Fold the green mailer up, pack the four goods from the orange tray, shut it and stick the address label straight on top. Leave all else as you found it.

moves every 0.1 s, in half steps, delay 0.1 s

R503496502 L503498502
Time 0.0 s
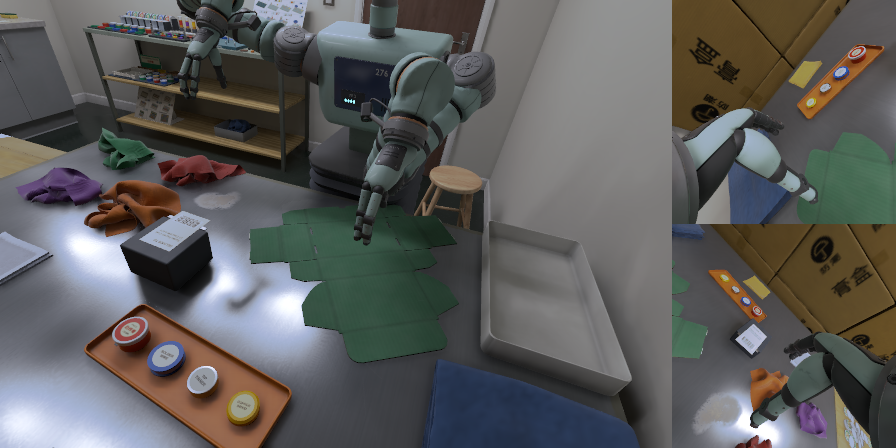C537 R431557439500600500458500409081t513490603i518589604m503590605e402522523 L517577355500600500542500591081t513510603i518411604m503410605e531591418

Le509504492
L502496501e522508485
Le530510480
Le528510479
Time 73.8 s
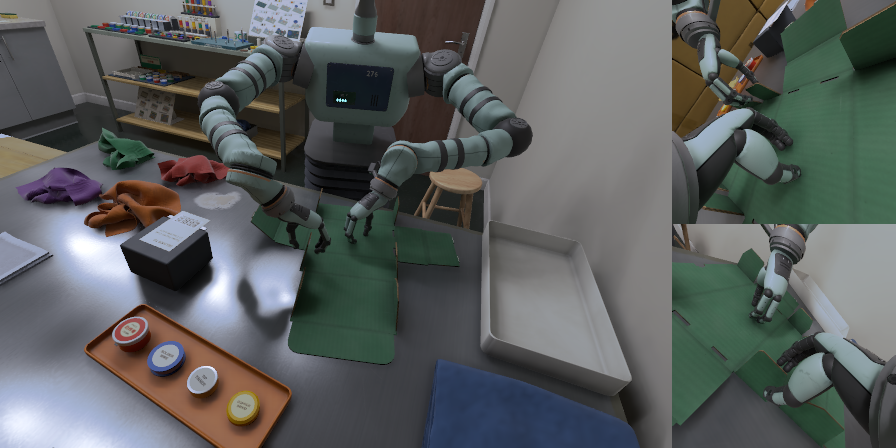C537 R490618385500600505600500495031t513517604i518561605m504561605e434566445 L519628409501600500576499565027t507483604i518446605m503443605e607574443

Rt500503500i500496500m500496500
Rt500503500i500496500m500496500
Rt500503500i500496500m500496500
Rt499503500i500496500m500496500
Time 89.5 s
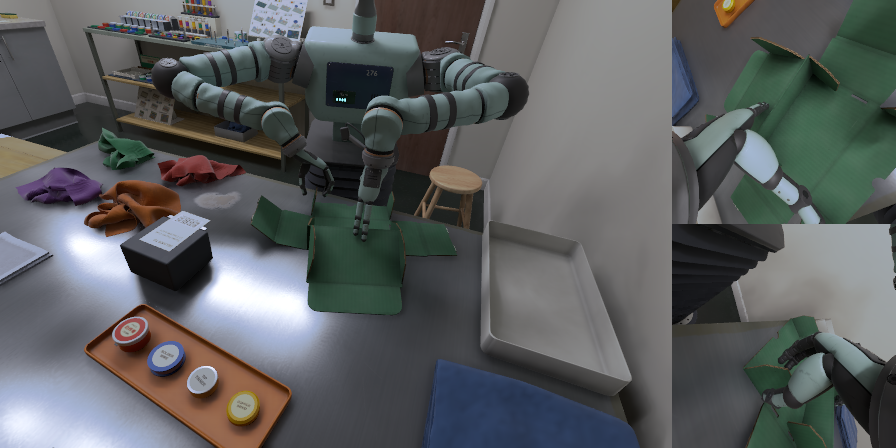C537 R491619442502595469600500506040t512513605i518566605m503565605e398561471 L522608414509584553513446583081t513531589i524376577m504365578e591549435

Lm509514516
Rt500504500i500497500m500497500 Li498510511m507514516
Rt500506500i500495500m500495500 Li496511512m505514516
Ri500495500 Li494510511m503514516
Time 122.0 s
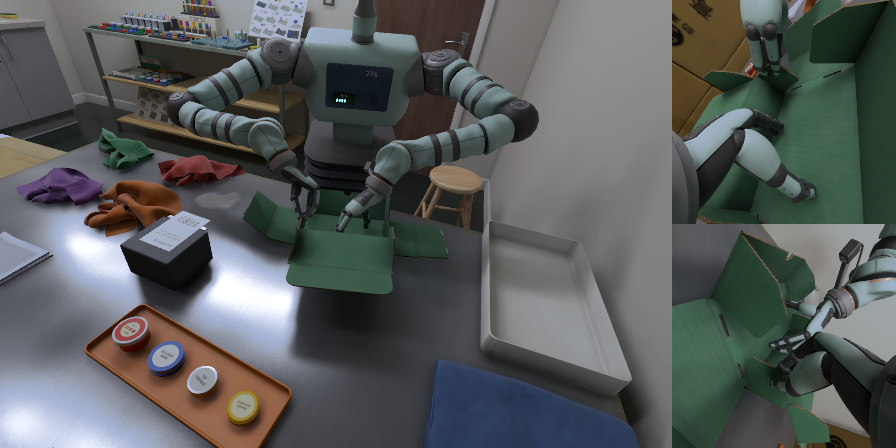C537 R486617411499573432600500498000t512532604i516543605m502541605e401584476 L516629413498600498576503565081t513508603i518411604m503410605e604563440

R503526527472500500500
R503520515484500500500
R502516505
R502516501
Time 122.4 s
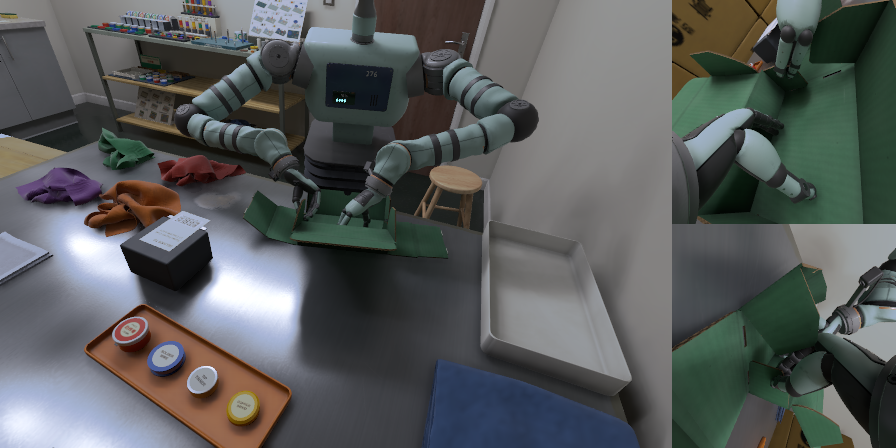C537 R486620414499563422600500498000t510532604i516543605m502541605e401592483 L516629413498600498576503565081t513508603i518411604m503410605e604563440

R502518501502500501500
R502518501
Lm500510501
hold
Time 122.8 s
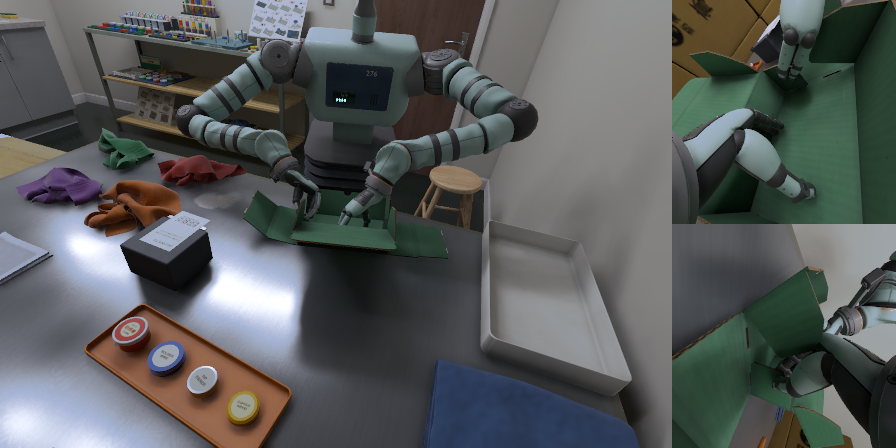C537 R487621414499563422600500498000t508532604i516542605m502541605e401592483 L516629413498600498576502565081t513508603i518411604m503410605e604563440

Lt504499500
hold
L504500505504496497500
L503466511510490494500m500510502
L502432513517482491500t499502501
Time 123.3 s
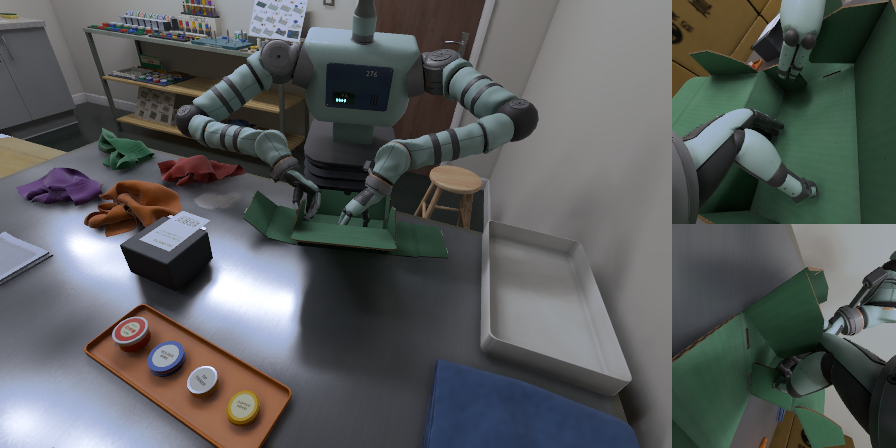C537 R487621414499563423600500498000t508531604i516542605m502541605e401592483 L516626414500600501573499568080t516507603i518411604m503417606e604560439

L500422509520478488500t497503501m500497500
L500432504523474488500m500492499
L499444502526472487500t498501500m500492499
L500450500526474487500m500495499
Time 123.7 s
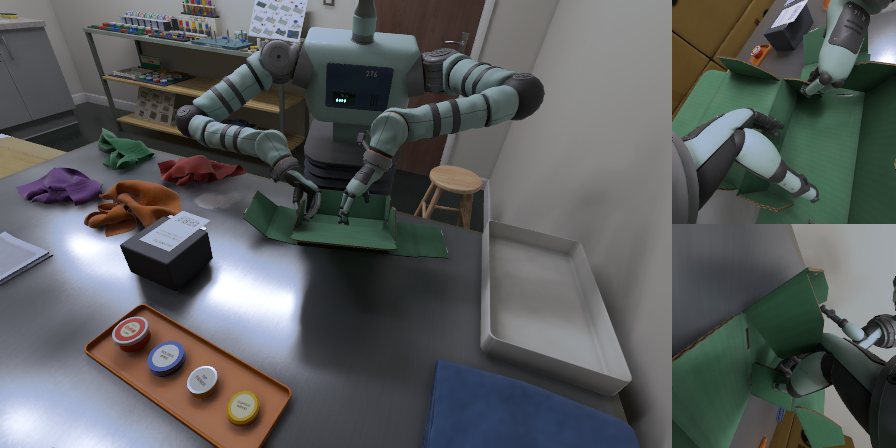C537 R487621414499563423600500498000t508531604i516542605m502541605e401592483 L516611416507598519558481579081t513510603i518411604m503413606e598546438

L500452500524474486500
L500456500523474488500
L500458500523474488500
L501458498524474486500
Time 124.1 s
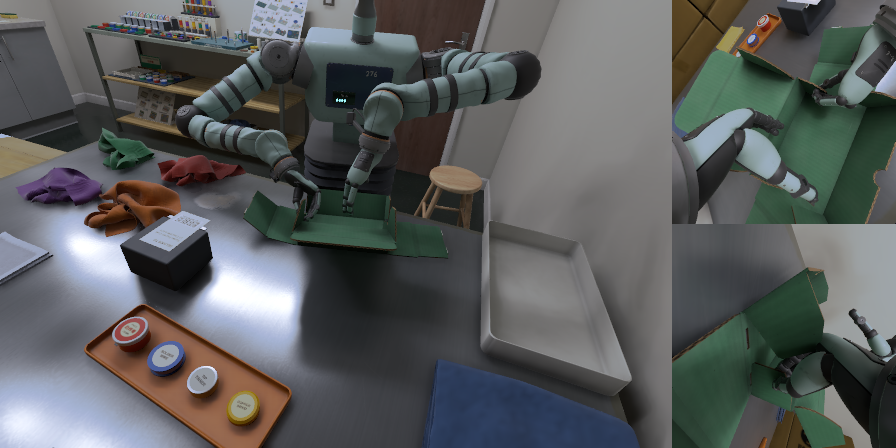C537 R487621414499563423600500498000t508531604i516542605m502541605e401592483 L516601416511592538539461583081t513510603i518411604m503411605e592536437

L503458499524474486500
L502456501523474488500
L502458501523474488500
L502464501522476489500
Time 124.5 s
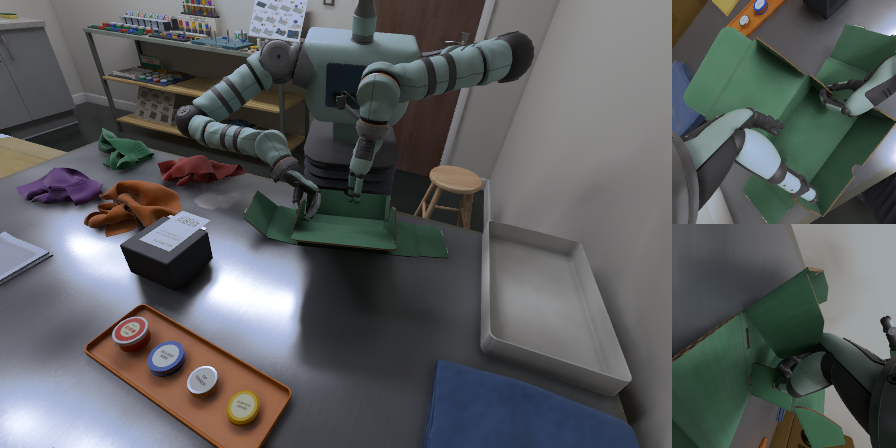C537 R487621414499563423600500498000t508531604i516542605m502541605e401592483 L516593417510584554520445581081t513510603i518411604m503411605e587530438

L500478500513488493500
L500494500504498497500
hold
hold
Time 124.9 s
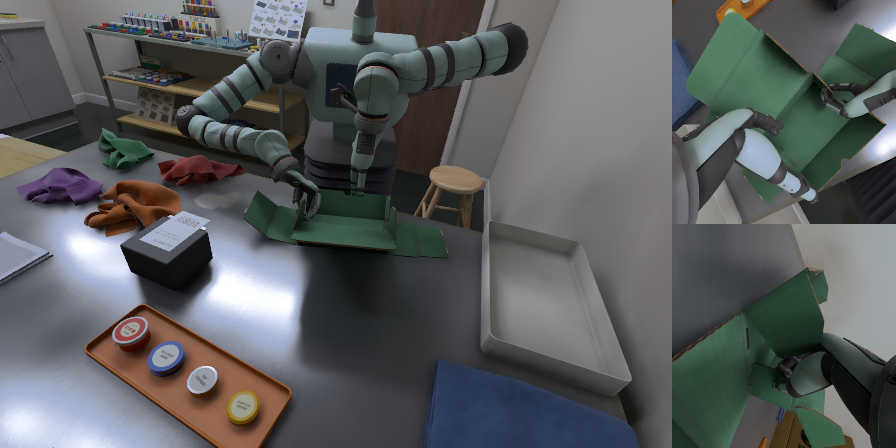C537 R487621414499563423600500498000t508532604i516542605m502541605e401592483 L516589417509579561511438578081t513510603i518411604m503411605e583527438

hold
hold
L503498499
hold
L503500499
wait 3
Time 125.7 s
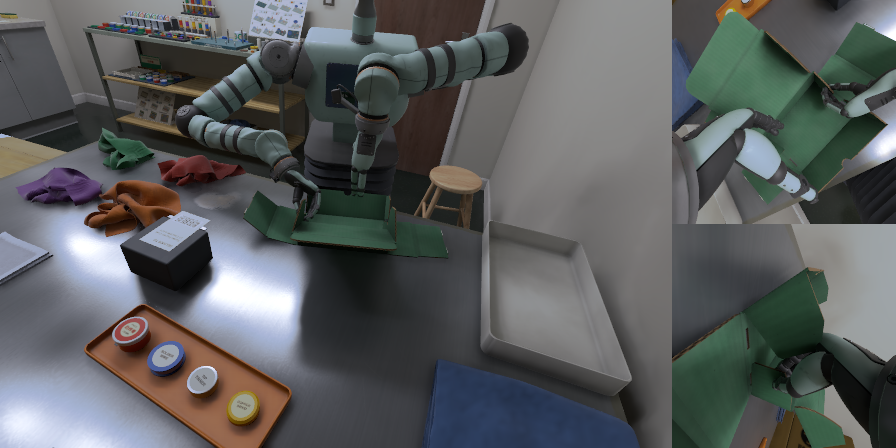C537 R487621414499563423600500498000t508532604i516542605m502541605e401592484 L516589417509579561511438578081t513510603i518411604m503411605e583527438

Lt500502499i500498499m500499499
Lt500508497i500492496m500495497
Lt500514492i500484490m500487493
Lt499517489i500482489m500483490
Lt499514489i500484488m500484489
Lt499508492m500490492
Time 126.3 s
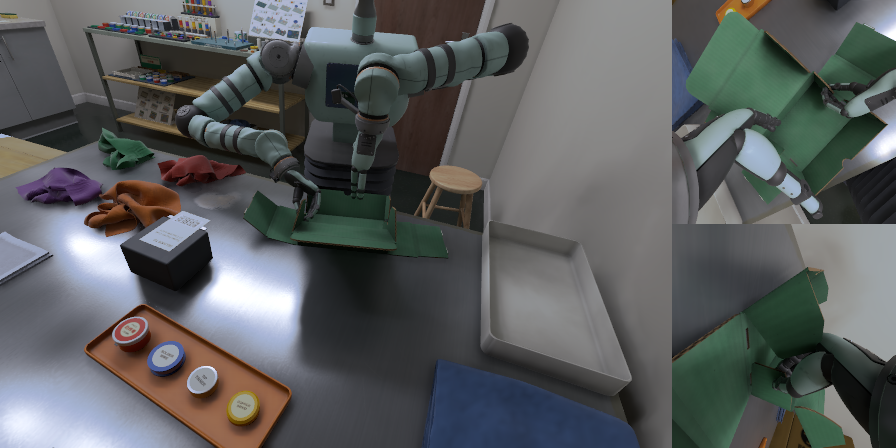C537 R487621414499563423600500498000t508532604i516542605m502541605e401592484 L516589417509579561511438578081t513523597i518400599m503400599e583527438

Li500495494
hold
Lt501501499i501500501m500501502
Li504491493m501502505
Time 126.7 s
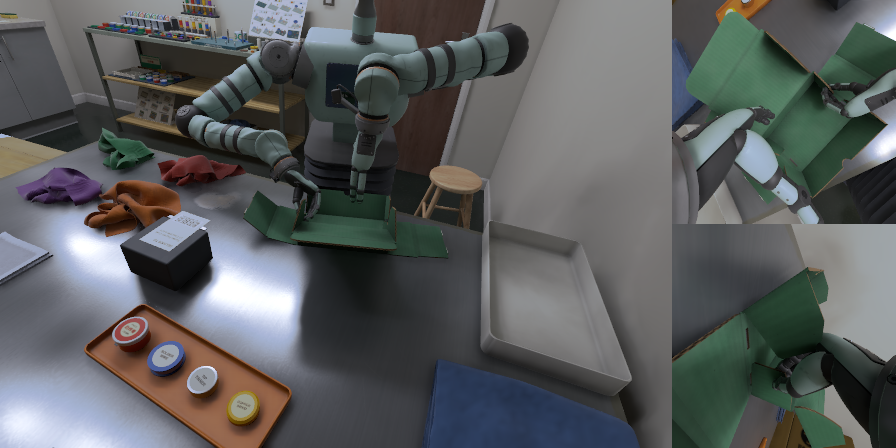C537 R487621414499563423600500498000t508532604i516542605m502541605e401592484 L516589417509579561511438578081t512531589i518390590m503390591e583527438

Li504491492m501501504
Li503491492m501498502
Lm500495500
Li501498498m500495499
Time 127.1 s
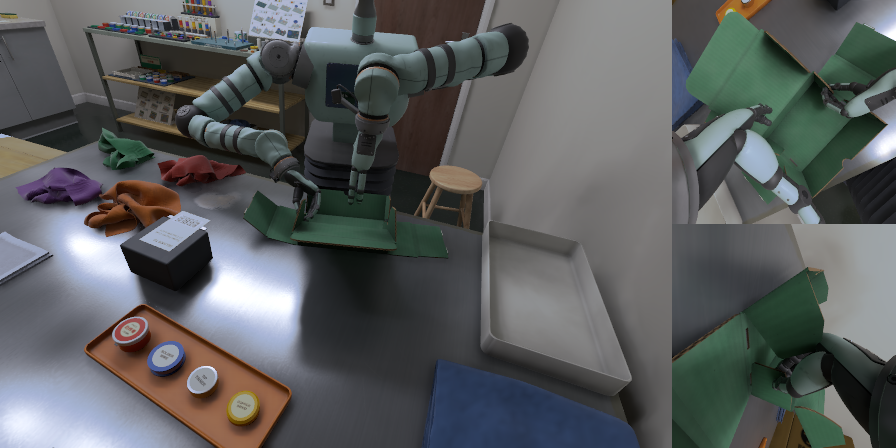C537 R487621414499563423600500498000t508532604i516542605m502541605e401592483 L516589417509579561511438578081t513531589i522380582m504389595e583527438

Lm500494498
Li501499499m500494497
Li500498497m500494497
Lm500494497
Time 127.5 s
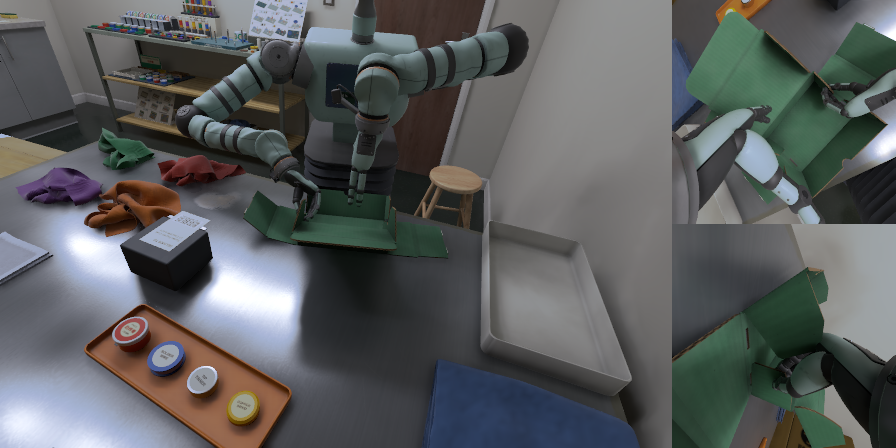C537 R487621414499563423600500498000t508532604i516542605m502541605e401592483 L516589417509579561511438578081t513531589i523380583m504382593e583527438

Lm500495497
Lm500495497
Lm500495496
Lm500495496
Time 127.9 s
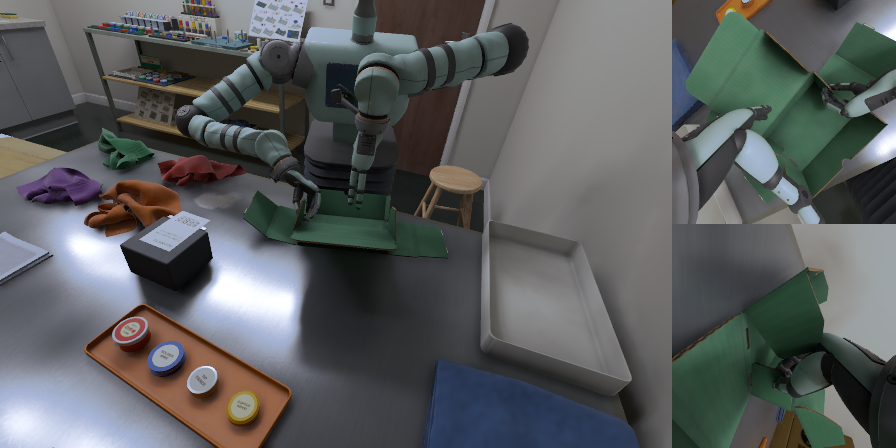C537 R487621414499563423600500498000t508532604i516542605m502541605e401592483 L516589417509579561511438578081t513531589i522380583m504376590e583527438

L499516493m500497497
L496540482
L496546482
L499540493
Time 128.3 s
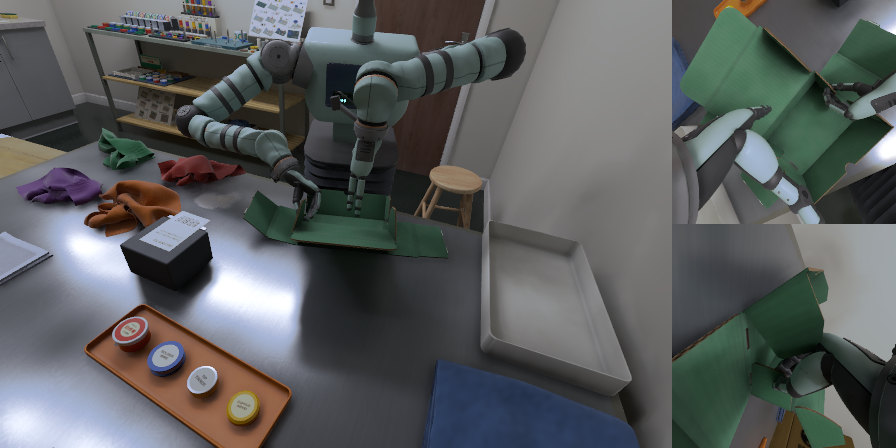C537 R487621414499563423600500498000t508532604i516542605m502541605e401592483 L516594415509578561511438578081t513531589i522380583m504371586e582531437

L502534505
L504528514
L503526515
L502526517500498500500m500504505
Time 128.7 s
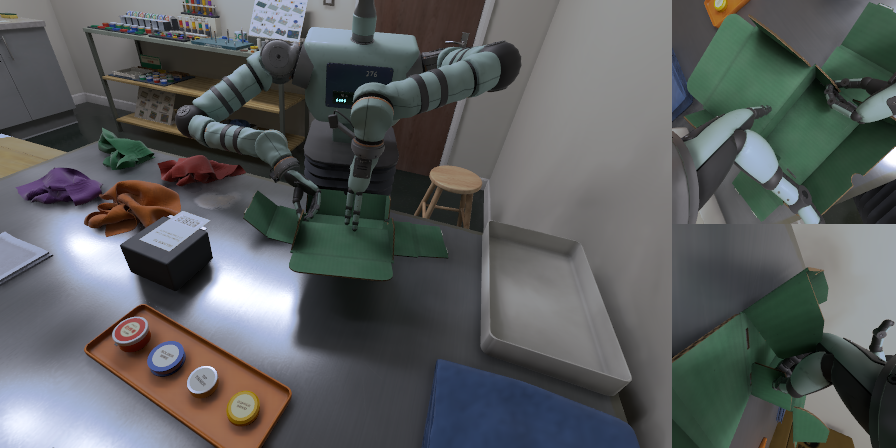C537 R487621414499563423600500498000t508532604i516542605m502541605e401592484 L516602415509579561511439578081t513531589i522380583m504368582e582535436

L504526521m500508509
L504524525i501497496m500512514
L505524528i501495493m500514516
L505526532i502495493m501513516
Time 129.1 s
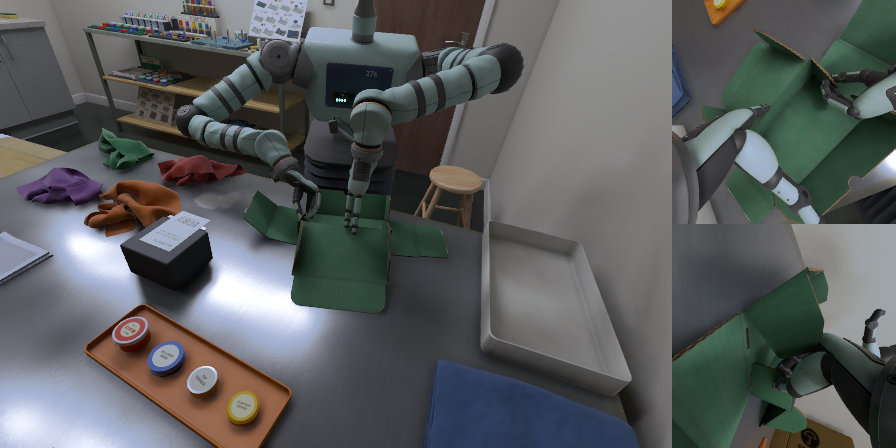C537 R487621414499563423600500498000t508532604i516542605m502541605e401592484 L516606418508581558511442581081t513531589i522378579m503365577e583536436

L505524528i503496493m502513517
L505520519i505499497m503512517
Li506504505m504512518
Li505512516m504511518
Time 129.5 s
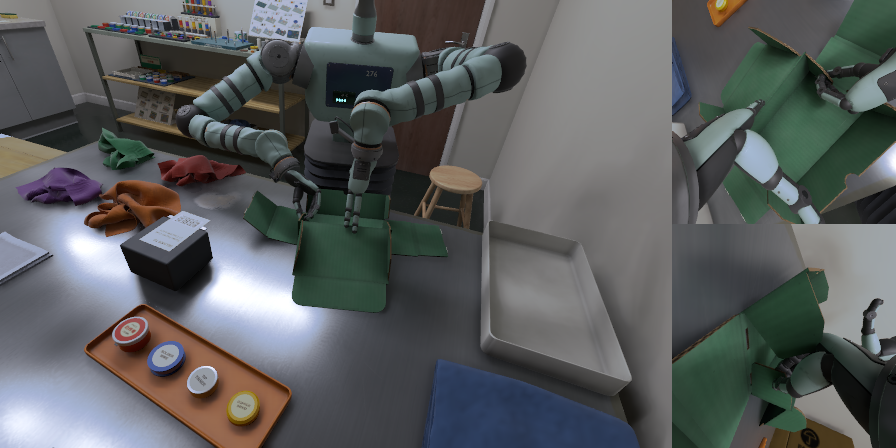C537 R487621414499563422600500498000t508531604i516542605m502541605e401593483 L516608421507583555511444582081t513531589i523372569m503360568e584535436

L502514513517502498500i505512516m504511518
L501518510i504512515
L502522508i503512515m503511518
L501522510i502512515m502511518
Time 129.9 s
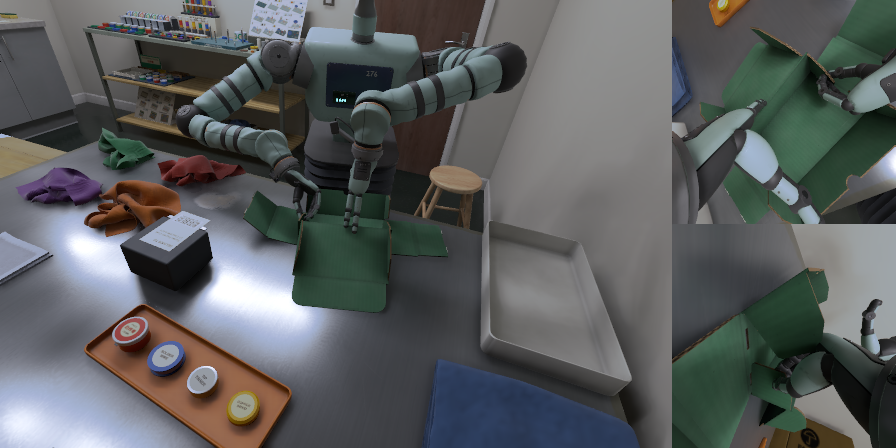C537 R487621414499563422600500498000t508531604i516542605m502541605e401593484 L516608420507584554511445583081t513531589i524374573m504361571e584535436

Li501512515
Li500513514m501512517
Li500513514m501512517
L504524514i500513514m501512517
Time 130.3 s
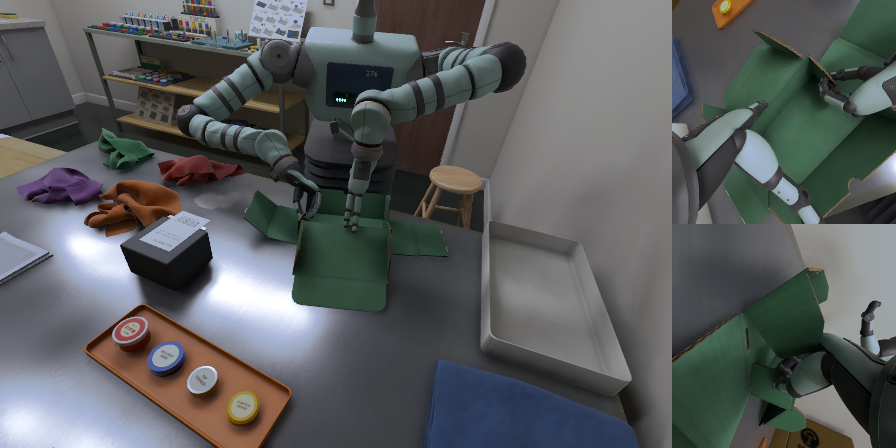C537 R487621415499563422600500498000t508531604i516542605m502541605e401593484 L516607420506584553511446584081t513531589i523376576m503363574e584535436

L504526514m502512517
L505526512i501510512
Li501509511m504513517
Li502509511m505513517
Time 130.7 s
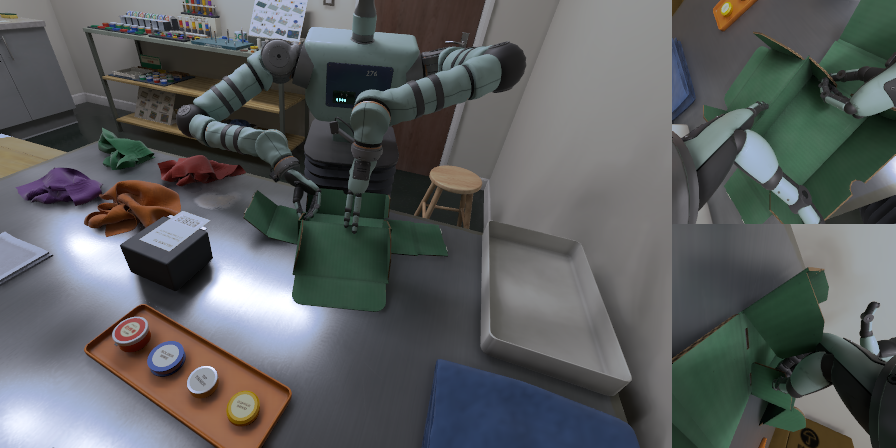C537 R487621415499563422600500498000t508531604i516542605m502541605e401593484 L516607420507585552511447584081t513531589i522376577m503364576e584535436

L505528512i502512513
Li503513514m506513516
R500500496500500500500 Lm507513516
Li503513514m507513516
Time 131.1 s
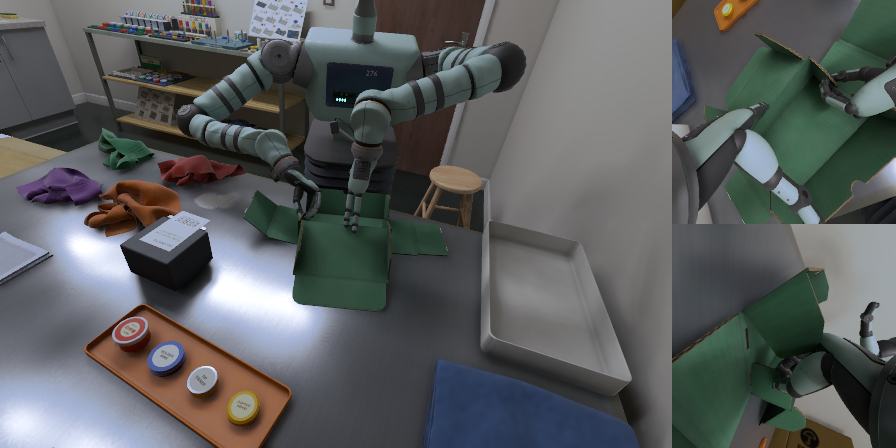C537 R487621415499563422600500498000t509531604i516542605m502541605e401592484 L516607419506585552511448585081t513531589i523377579m504365578e584535436

Li502512512m507513516
L504528518i502509509
Li502503503m505512514
R500498500 Li501498497
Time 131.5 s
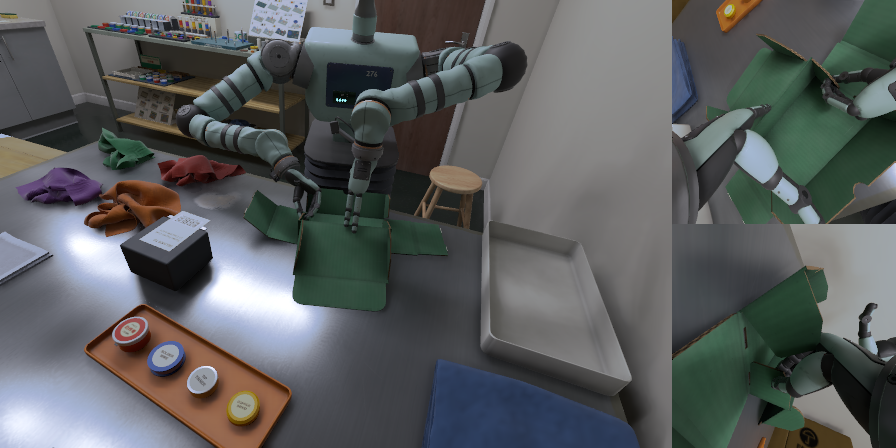C537 R487621415499563422600499498000t509531604i516542605m502541605e401593484 L516607419506586551511448585081t513531589i524379581m504366579e584535436

Li501495493m504511513
R501500498 Li500495493m504510513
Li500495493m503510513
Rt503516494 Li499497495m503512516
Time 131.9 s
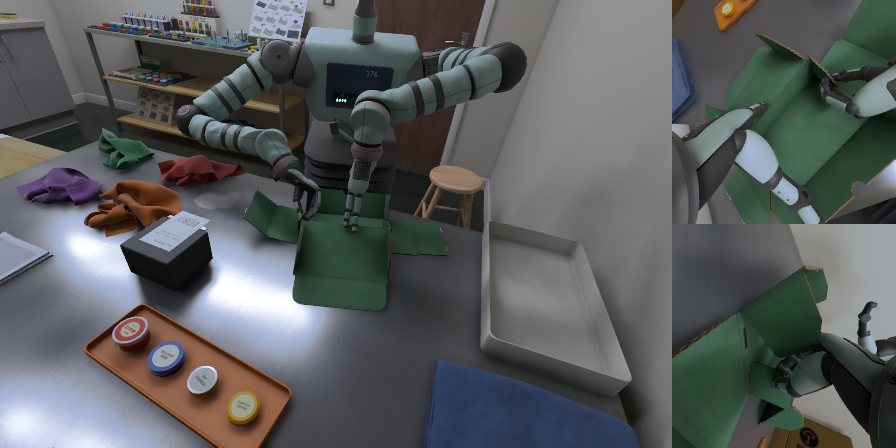C537 R487621415499563422600500498000t510532604i516543605m502541606e401593484 L516608420507585552511447584081t513531589i523374573m503363575e584535436

Rt501507498i500495498m501497499 Li499499499m504512517
Rt500499500i500501500m500501500 Li499501502m505512517
Ri500501500 Li499505508m506512517
Rt501498500i500502500m500502500 Li499509512
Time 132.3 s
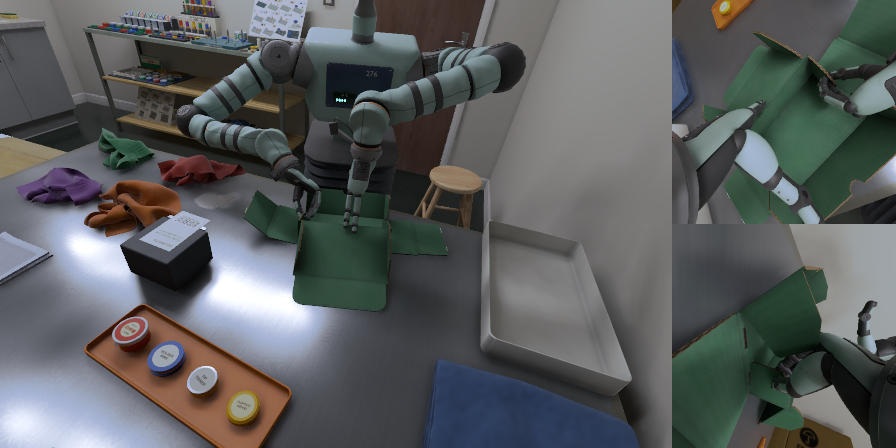C537 R487621415499563422600500498001t509530604i516544606m502543606e401593484 L516608420507585553511447584081t513531589i522373572m503363573e584535436

Rt501498500i500502500m500502500 Li500511514m507512517
Rt501496500i499504500m500504500 Li500512515m508512517
Rt502491500i500510500m500512500 Li501513515
Rt502487500i501515500m500517500 Lm508513517
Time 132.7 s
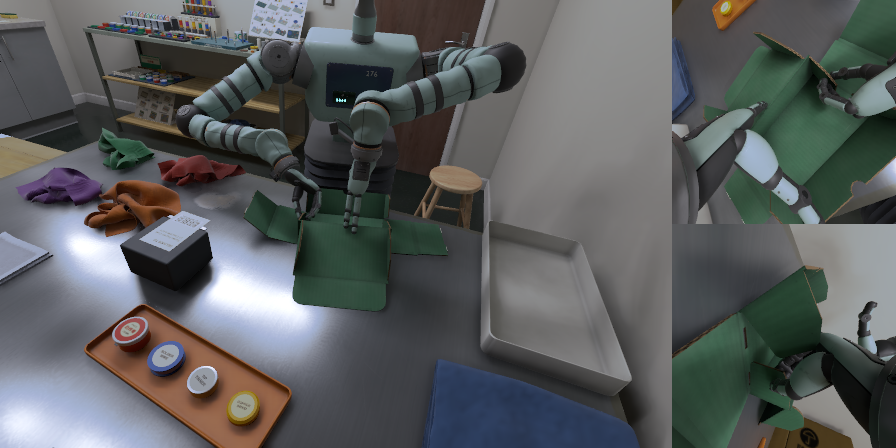C537 R487621415499563422600500498006t510527604i516547605m502545606e401592484 L516608420507585552511447584081t513531589i523375575m504363575e584535436

Rt502485500i501517500m501514499
Rt501490500i501512500m501512499 Li500513514
Rt501496500i501507500 Li499513514m507513516
Li498513514m506513516
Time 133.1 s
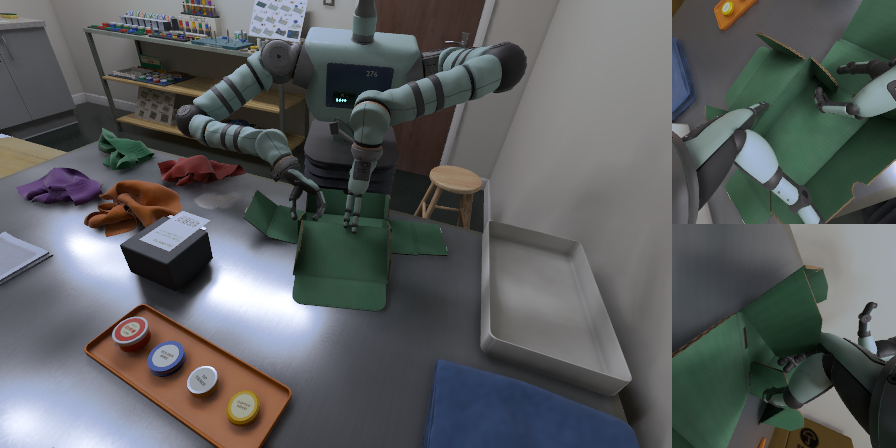C537 R487621415499563422600500498039t512513604i517565606m503564605e401592484 L516608419506585552510448584081t513531589i524376577m504364576e584535436

Lm505513516
Li497513514
Li497513514m504513516
Li497513514
R499490497 Li497513514
R499480497502500501500
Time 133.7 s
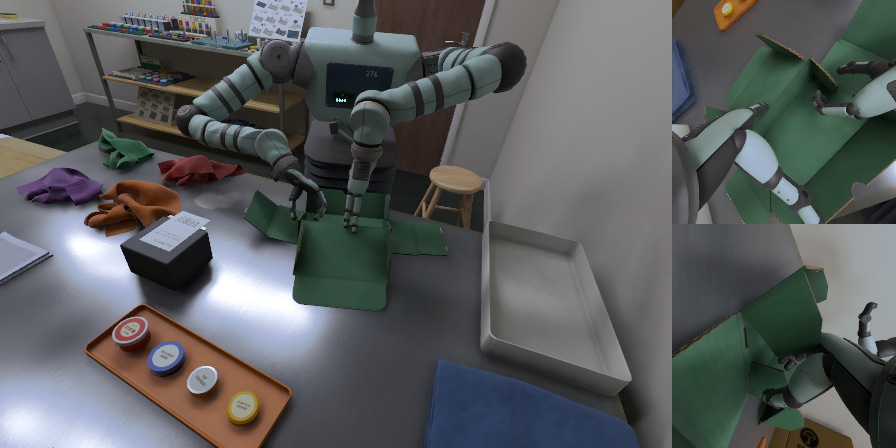C537 R487620415499563422600500498040t512513604i517566606m503565605e401592484 L515608419507585552511448584081t513531589i522376577m503364577e584535436

R499468502511500501500
R500458509521500500500 Li499512513m506513516
R501458514528498500500 Li500512513m507513516
R499466518535498499500 Li501512513
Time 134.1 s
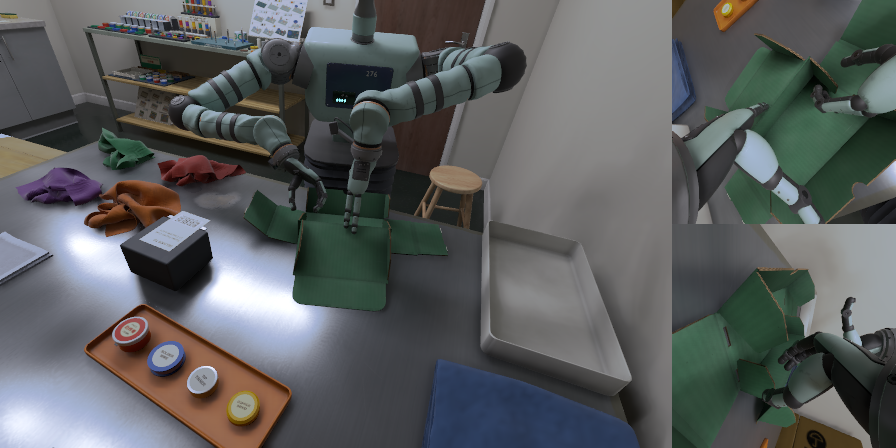C537 R486612417499573432600500499040t512513604i517566606m503565605e399582478 L515608419507585552511448584081t513531589i522376577m503364577e584535436

R496470519537500500500 Lm508513516
R496470519537500500500
R498472520538500498500
R498474520538500498500
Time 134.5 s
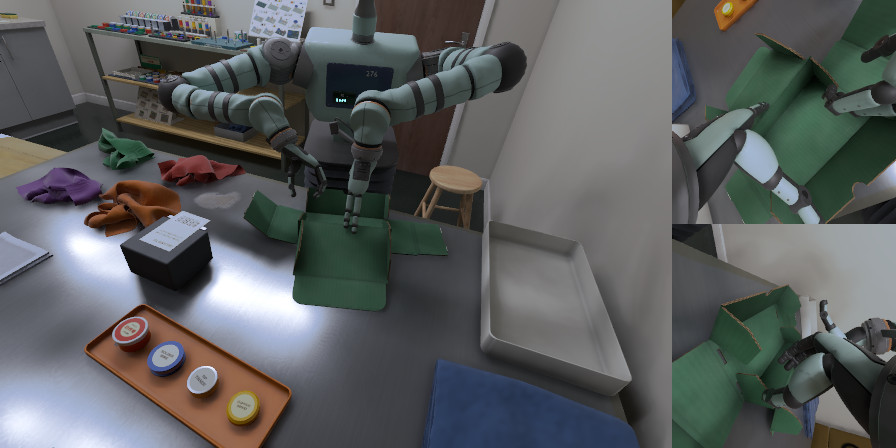C537 R486607421499587451600501499040t512513604i517566606m503565605e398572474 L516608419506585552511448584081t513531589i523376577m504365577e584535436

R500478521538498498500 Li499512513
R503484520537498500500 Li498512513m506513516
R504492521537500500500
R506500522538500498500 Li497512513m505513516
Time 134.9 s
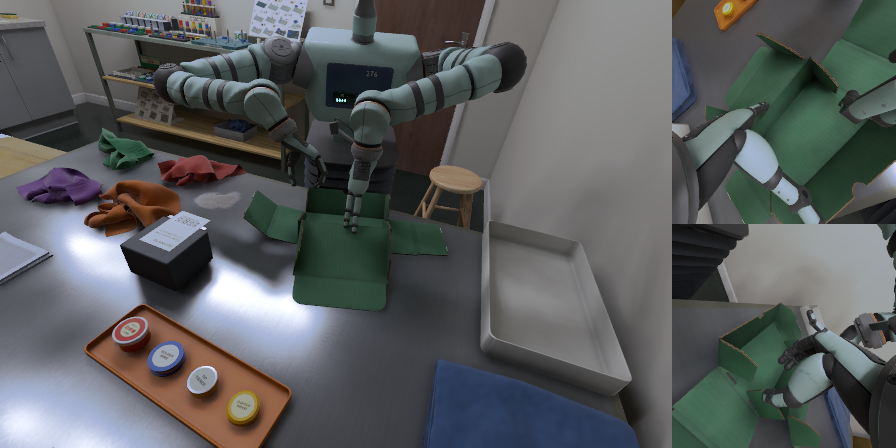C537 R486604428500598481600500499040t512513604i517566606m503565605e400563469 L516608419506585552511448585081t513531589i523376577m504365577e584535436

R507514520531500499500
R505530516523500499500 Li497512513m504513516
R504542509516500500500
R503548504
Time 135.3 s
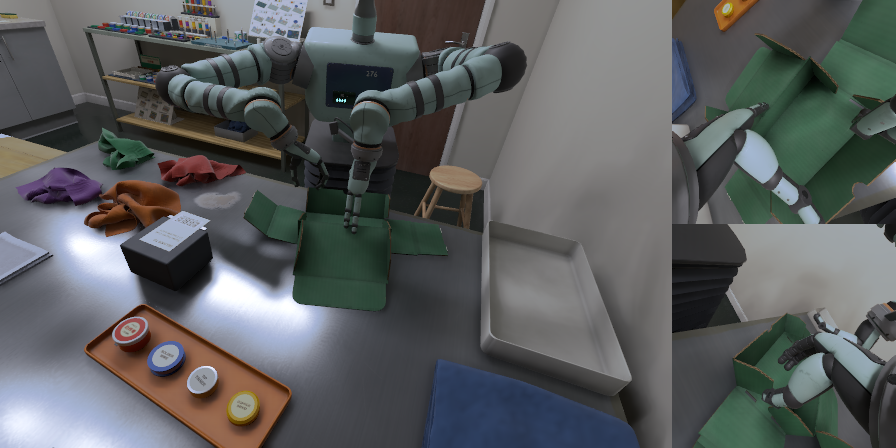C537 R487610432500600500600500500040t512513604i517566606m503565605e402566467 L515608419507585552511448585081t513531589i522376578m503365577e584535436

R502534501 Li498512513
Li499512513m506513516
Li500512513m507513516
Lm508513516
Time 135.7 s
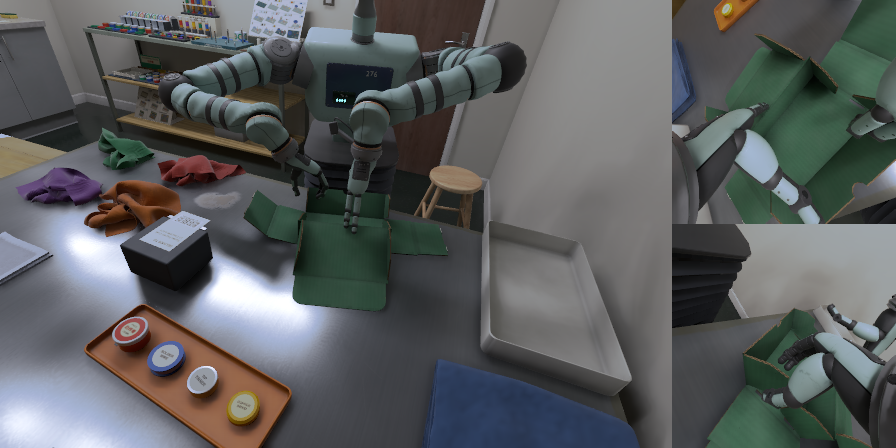C537 R487614432500600500600500500040t512513604i517566606m503565605e402569468 L516608419507585552511448584081t513531589i523376578m504365577e584535436

Rt500502500i500498500m500499500 Li501512513
Rt500506500i500494500m500495500 Lm508513516
hold
Rt500505500i500494500m500495500 Li499511512
Rt500504500i500494500m500495500 Lm506513516
Rt500504500i500494500m500495500 Li498511512
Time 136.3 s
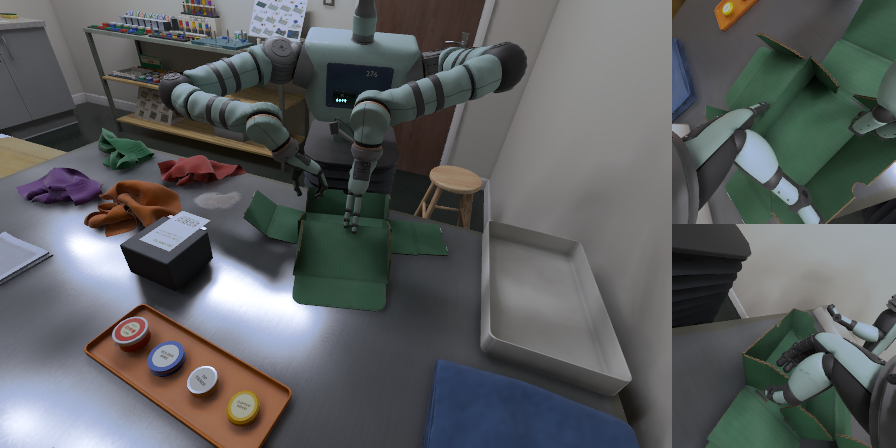C537 R487614432500600500600500500028t513519605i517559606m503560605e402569468 L516608419506585552511448585081t513531589i524376578m504365577e584535436

Rt500504500i500494500m500495500 Li497511512m505513516
Rt500504500i500494500m500495500 Li497512513
Rt500504500i500494500m500495500 Li496512513m504513516
Rt500504500i500494500m500495500
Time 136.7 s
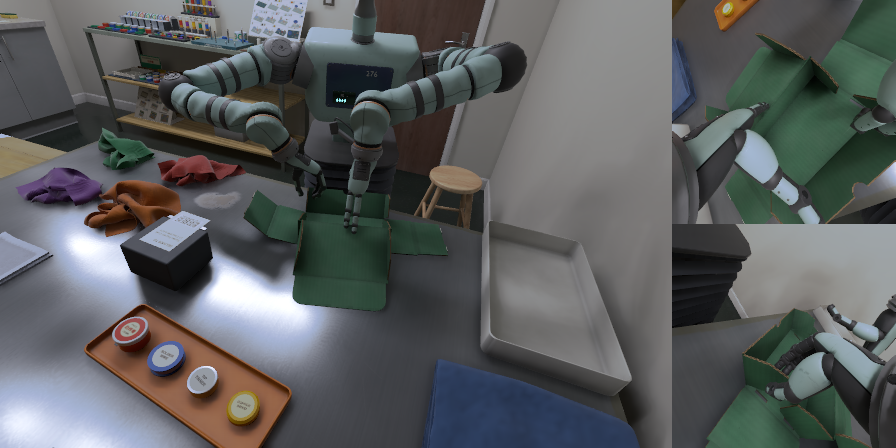C537 R487614432500600500600500500017t513523605i517552606m503554605e402569468 L516608419506585552511448585081t513531589i523376578m504365577e584535436

Rt500505500i500493500m500495500
Rt500505500i500493500m500495500 Li498513513
Rt500505500i500494499m500495500 Li499513514m506513516
Rt500505500m500495500 Li500513514m507513516
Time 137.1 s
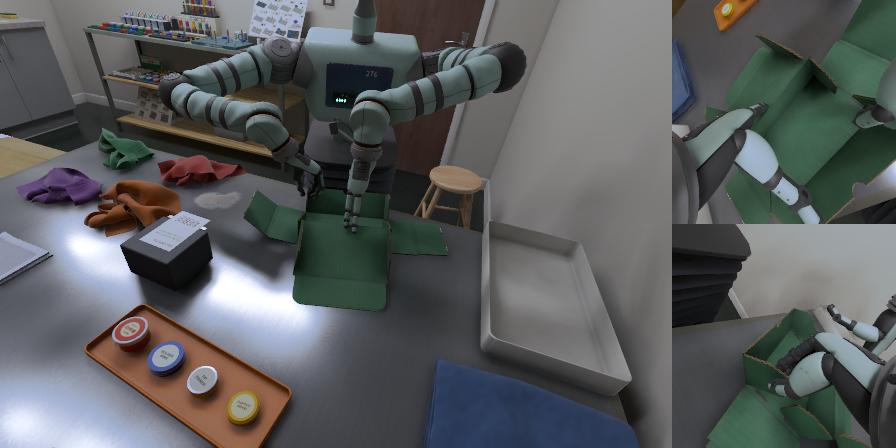C537 R487614432500600500600500500005t513528605i518545606m503548605e402569468 L515608419507585552511448584081t513531589i522376578m503365577e584535436

Rt500505500m500495500 Li501513514m508513516
Rt500505499i500496499m500499500 Li501513513
Rt501511496i499491497m500498498 Li501512513m508513516
Rt502517492i499486494m500496497 Li500511512
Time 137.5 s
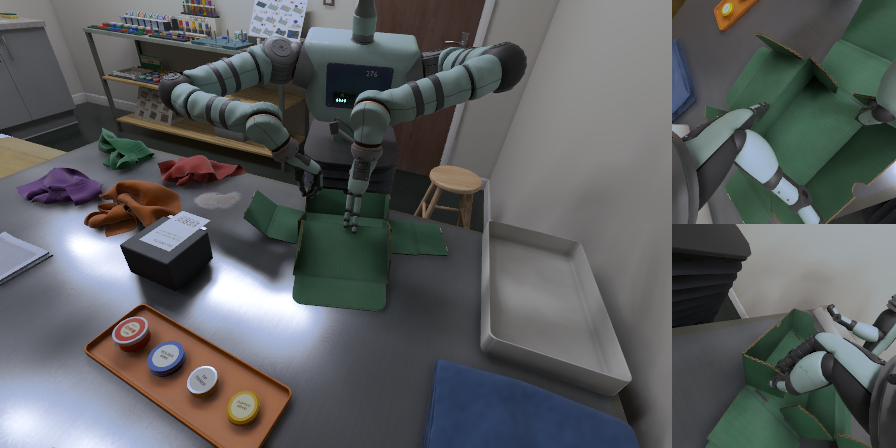C537 R487614432500600500600500500000t513531605i518543606m503544606e402569468 L516608419506585552511448585081t513531589i523377578m504365577e584535436

Rt502518492 Li499512513m507513516
R499504490504500500500t502519492i500485493m501494497
R498508478512500500500m501495498 Li498513514m506513516
R500514472519500499500 Li497512513m505513516
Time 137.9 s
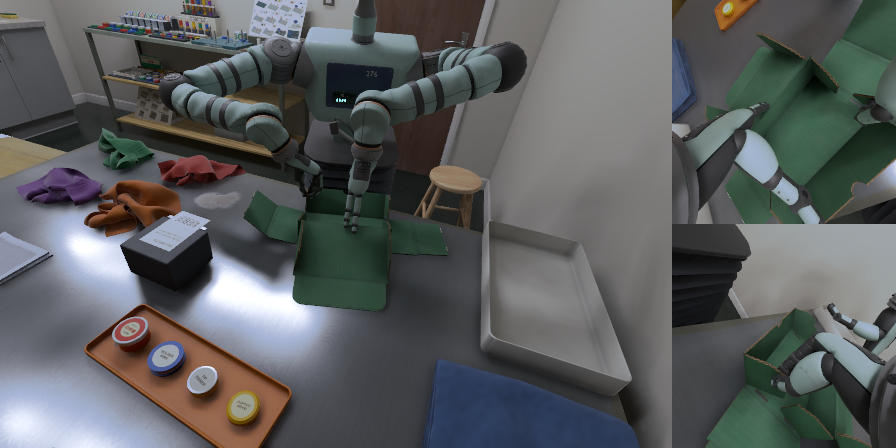C537 R487615431500600503600500500000t512532604i515542605m504543604e404569466 L516608419506585552510448585081t513531589i524376578m504365577e584535436

R498520467521500500500
R497524469521500500500 Li496511512m504513516
R498528471521500500500
R497526480513500501500 Lm504513516
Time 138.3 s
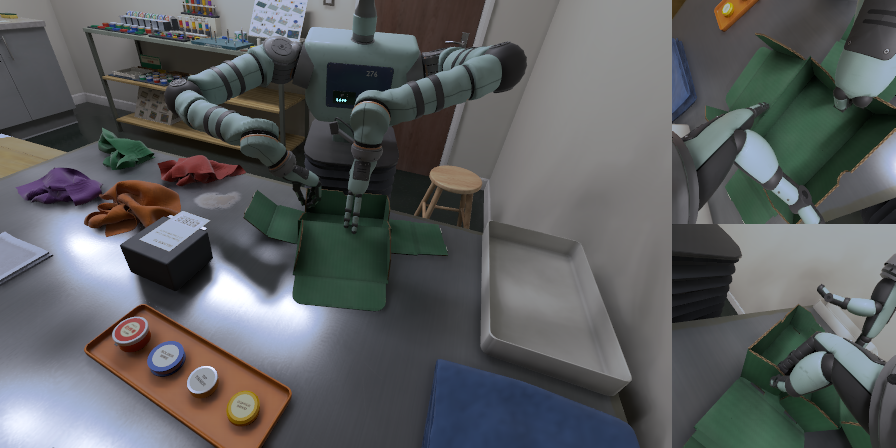C537 R487618424501598518600499499000t512532604i516541605m504543605e410572461 L516608419507585552511448585081t513531589i522376578m504365577e584535436

R498520492 Li497510511
R500512500502500501500 Li498510511m505513516
Li499510511m506513516
Li500511512
